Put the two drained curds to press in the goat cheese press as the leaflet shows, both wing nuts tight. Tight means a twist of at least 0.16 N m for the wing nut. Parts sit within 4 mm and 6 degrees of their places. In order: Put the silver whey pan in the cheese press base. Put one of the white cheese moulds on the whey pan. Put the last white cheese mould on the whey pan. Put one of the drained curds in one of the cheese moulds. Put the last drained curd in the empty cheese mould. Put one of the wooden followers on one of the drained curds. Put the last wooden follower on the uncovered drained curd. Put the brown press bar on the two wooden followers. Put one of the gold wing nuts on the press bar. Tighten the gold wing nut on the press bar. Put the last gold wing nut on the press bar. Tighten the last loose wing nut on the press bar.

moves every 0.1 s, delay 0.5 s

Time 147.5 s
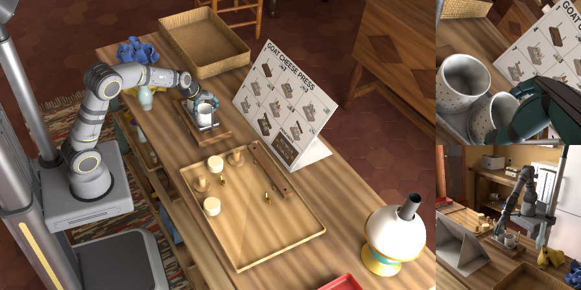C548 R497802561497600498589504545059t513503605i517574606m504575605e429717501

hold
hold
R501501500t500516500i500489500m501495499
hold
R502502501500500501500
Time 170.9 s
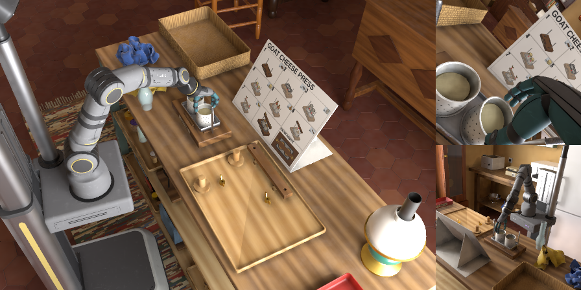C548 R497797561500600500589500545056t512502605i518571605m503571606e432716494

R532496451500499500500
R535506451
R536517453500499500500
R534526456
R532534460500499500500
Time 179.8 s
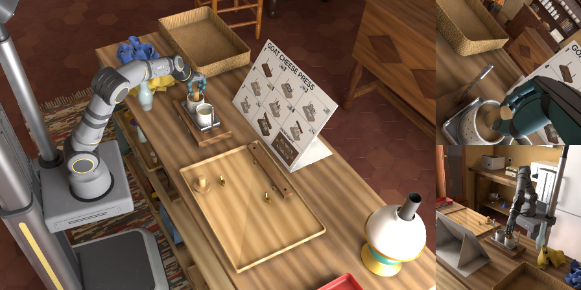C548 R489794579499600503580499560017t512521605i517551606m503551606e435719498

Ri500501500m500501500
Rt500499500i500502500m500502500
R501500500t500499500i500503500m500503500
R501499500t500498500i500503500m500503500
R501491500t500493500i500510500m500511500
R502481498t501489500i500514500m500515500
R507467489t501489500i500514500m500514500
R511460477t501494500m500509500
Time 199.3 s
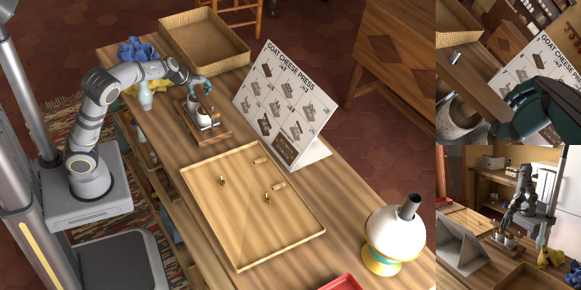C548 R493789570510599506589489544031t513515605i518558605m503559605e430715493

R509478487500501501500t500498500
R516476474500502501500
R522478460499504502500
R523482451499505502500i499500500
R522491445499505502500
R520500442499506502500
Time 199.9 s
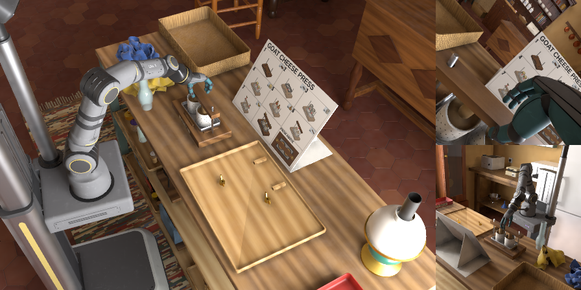C548 R493786569510599506589489544045t513509605i518567606m503566605e429714492

R518511441499506503500
R517519442498506503500
R516527444498506503500
R516533446499506503500
R515538448499506503500
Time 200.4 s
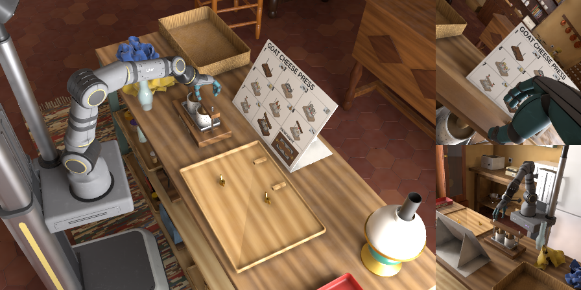C548 R500777552508600505591491540046t513510605i518569605m503568605e421711487

R514540450499506503500
R513542452499506502500
R512543453499506502500
R511544453499505502500
R510542454499504502500
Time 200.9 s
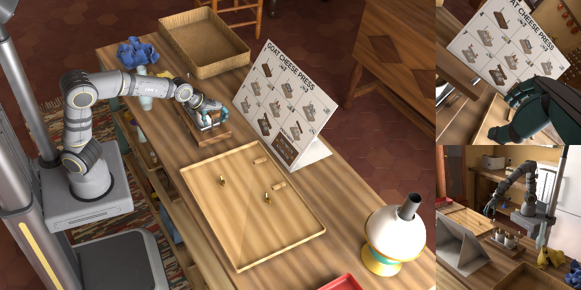C548 R506784526504600502595495532046t513510605i517569605m503568605e417710484

R508538460
R507531469
R505520482
R504510492
hold
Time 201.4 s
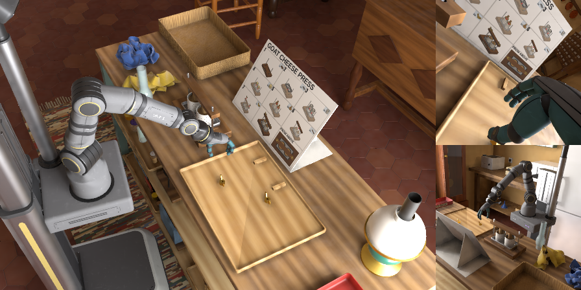C548 R511802504501600501597499524046t513510605i517569605m503568605e425713478

hold
hold
R502513501499500500500t500503500i500497500m500497500
R502522501t500508500i500492500m500491500
R501524502499499500500t500512500i500488500m500488500
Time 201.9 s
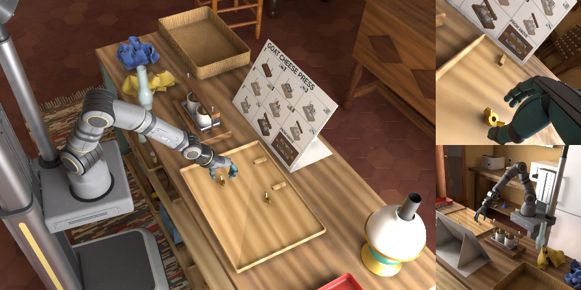C548 R513813491500600501598500522046t513510605i517569605m503568605e432716472

R501518501t500512500i500488500m500488500
R501511501t500511500i500487500m500488500
Rt500510500i500494500m500494500
Rt500504500i500494500m500495500
Rt500502499i500497499m501498499
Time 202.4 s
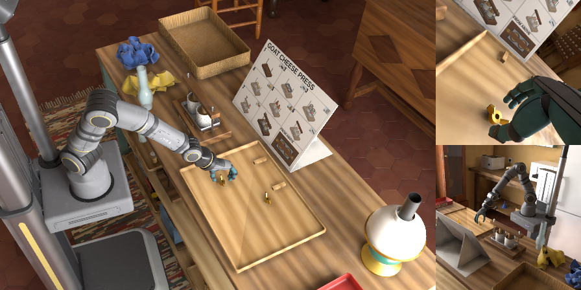C548 R513817491500600500598500522037t513514605i517564606m503563606e434717473

Rt501507497i500493498m501497498
Rt501513495i500491496m501496497
Rt501514495m500496498
Rt501514496i499492497m500495498
hold
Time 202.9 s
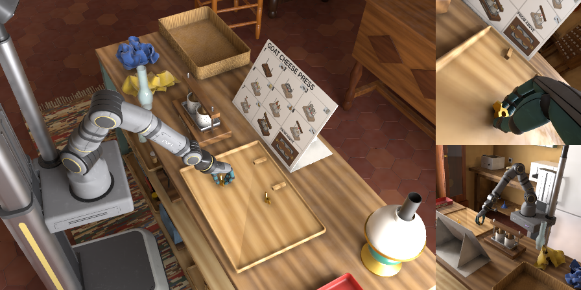C548 R513820491500600499597500522014t513525605i517552606m503551606e436718473

R502497502
R501489504t502513496i500491497
R499477510
R497466520500499500500
R495458529500497500500
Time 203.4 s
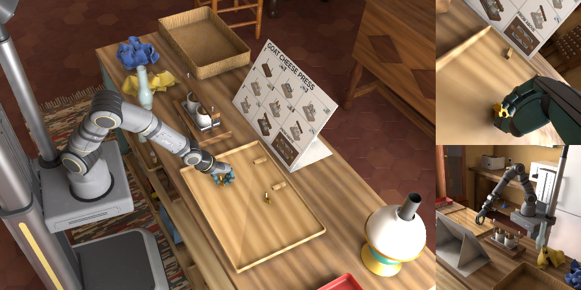C548 R513820491500600499597500522012t513526604i518550605m504551605e436718473

R493453536500496500500e462485509
R491453541500495500500e461487514
R490455545500495500500e462489522
R489460549501495501500
R488464553501496501500
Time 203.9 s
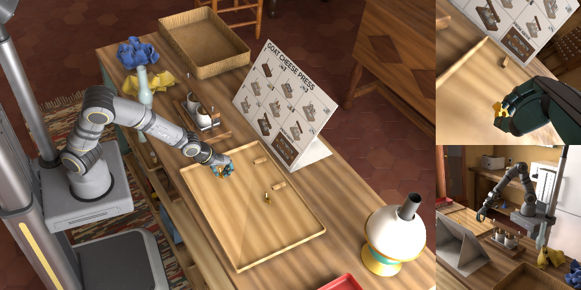C548 R512811495500600499597500523012t513526604i518550605m504551605e431716475

R487469556501496501500
R487473559500496501500
R487478561500495500500
R486482563500495500500
R485485564500495501500
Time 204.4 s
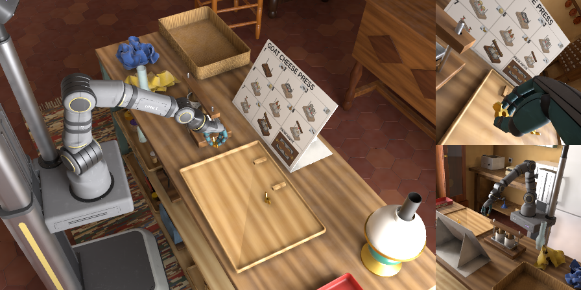C548 R506790513501600499596500530012t513526604i518550605m504551605e417711481

R484487565500496501500e520503493
R483490565500496501500e527505495
R483492564500496500500e528507503
R482496564500496500500e527509513
R482500564501496500500e525511521
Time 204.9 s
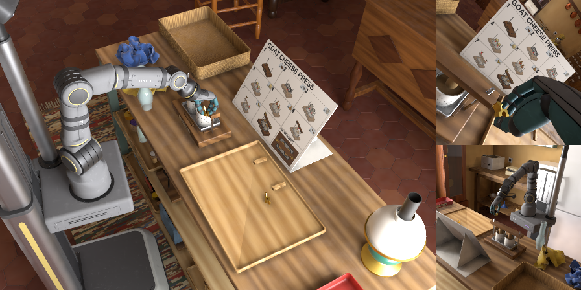C548 R498778538501600499593500536012t513526604i518550605m504551605e413710486

R481503564501496500500e523513527
R482505563e520516533
R483507559501497499500e515516535
R485508550e509515532
R490507535
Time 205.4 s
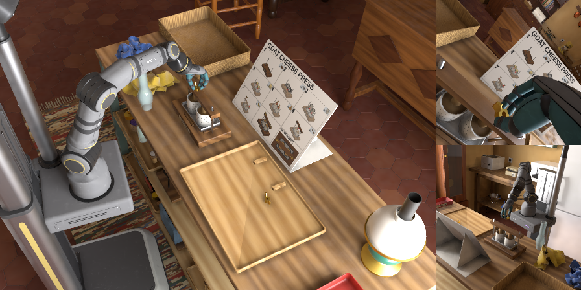C548 R489774565500600498591501541012t513526604i518550605m504551605e428714486

R495504519
hold
hold
hold
hold
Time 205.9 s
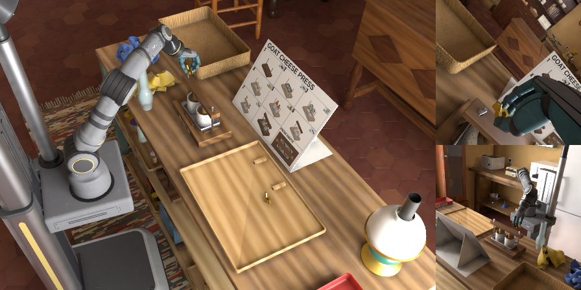C548 R482776590500600499589501545012t513526604i518550605m504551605e439722501

hold
hold
R501500499
hold
hold
R502501500
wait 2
R501502500500502500500
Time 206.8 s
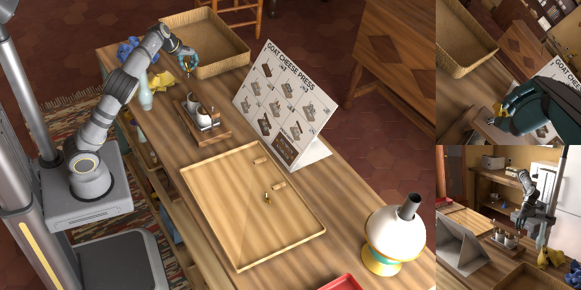C548 R481776593500600500589500545012t513526604i518550605m504551605e440724504

R501504500501504500500
R501506500501505500500
R502507500501505500500t503514496
R502508500
R501508500
R501507500
R501507500t501511497i499492498m500496499
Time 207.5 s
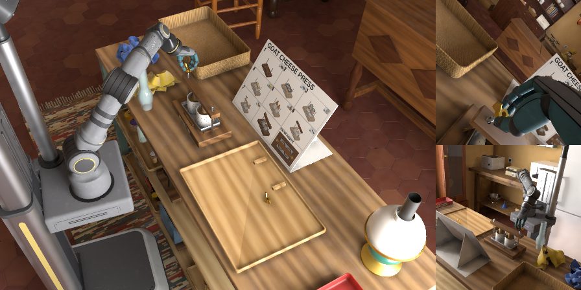C548 R481777593501600500591500542012t513526604i518550605m504551605e440724504

R502507500t501509497i499494498
R502508500
R502508500
R501508500m500497499
R501506500
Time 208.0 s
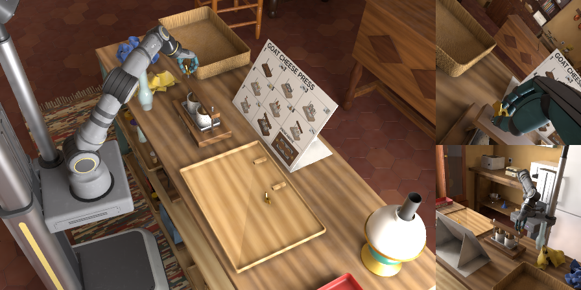C548 R481780593501600501592499539012t514526604i518550605m504551605e440724505

hold
Rt500510498i499493498
hold
hold
Rt500505499i500496499m500498499
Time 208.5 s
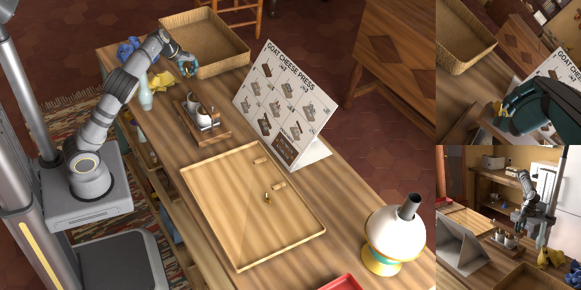C548 R481783593501600500592499539012t514526604i518550605m503550605e440725505

R502501500t500500499i501500500m500499500
Rt500499500i500501500m500501500
Rt500498500i500502500m500502500
Rt500498500i500502500m500503500
R502499500t500497500i500503500m500503500
R502494500502500497500t500492500i500509500m500510500
R502488500504499493500t500490500i500512500m500512500
R504486499506498488500t499492500
R507487499507497484500
R511490499508496482500
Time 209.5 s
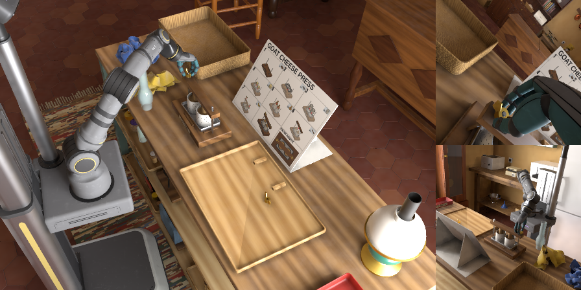C548 R481783593501600500592499539018t514523605i518553606m503553606e440725505

R513493499508496482500
R510497499506497488500
hold
hold
hold
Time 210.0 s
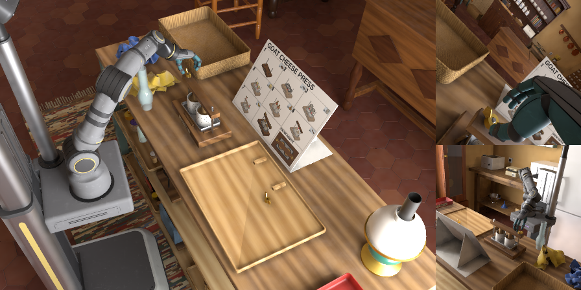C548 R483778593516598508590482541040t513513605i518565606m503565606e436721503

hold
Rt504502500i500503500
Rt525515498i501518498m500510501
Rt542533488i502534491m500530500
Rt540550473i504546480m501548491
Rt517557463i503536479m501550481
Rt491548466m501533481
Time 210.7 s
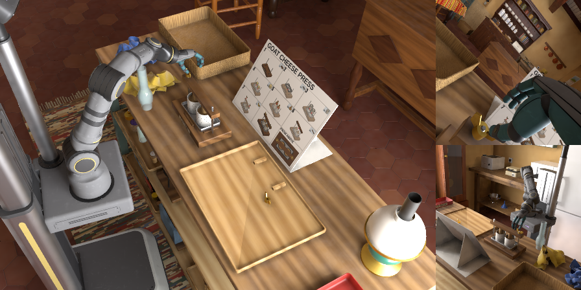C548 R486776593529595514585468542040t513513605i518566606m503566606e432718501

Rt485528481i501508492m500515487
Rt493508494i499500500m500503496
Rt497495504i495482515m499483511
Rt495482510i492453525m499441513
Rt486471510i493432519m501417486
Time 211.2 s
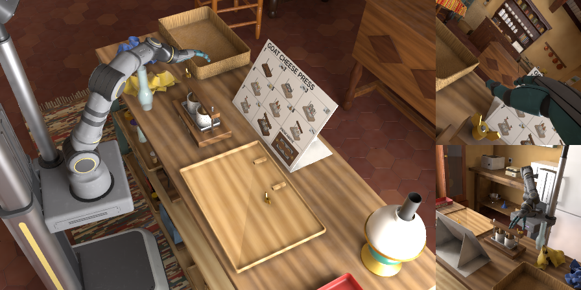C548 R486776593529595514585468542040t562559582i521612590m503613600e432718501

Rt477463502i497443508m502433462
Rt476468497i500467499m502469461
Rt484479495
Rt490489497m500499493
Rt496497498i500497499m500499497
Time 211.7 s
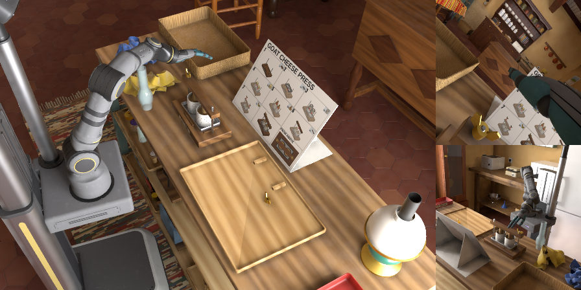C548 R486776593529595514585468542010t547580569i517601598m503604604e432718501

R501506499t497498498i500497499
R502514497501499499500i501497499
R501518494
R501515490
R496509486
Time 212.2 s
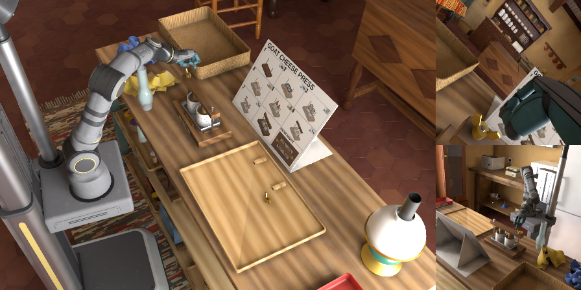C548 R486776593529595514585468542000t520539569i514546606m505537564e432718501

R490504482i499501500
R481502486
R474502495i500501501
R475502509i500502501e492496501
R481502522i500501500e505504509
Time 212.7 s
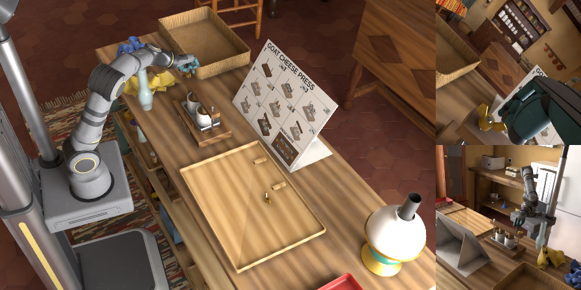C548 R485781591529594515584467543000t518537568i515539604m505536563e432718501

R494501530i500498499
R508502531
R521501523i500498499
R530502511
R532501496500500500500i500501501
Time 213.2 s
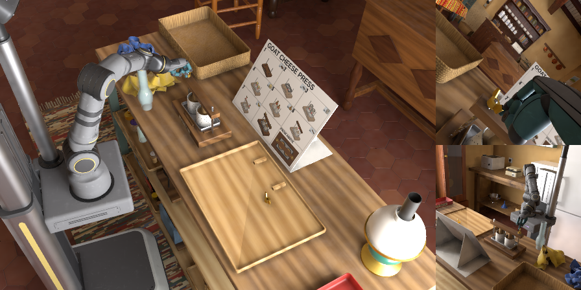C548 R477782587530594515584467542000t517537568i514543605m505536563e426715498

R528501482
R516501472i500502501
R501501468i499503501
R487502473i499503501
R476502483
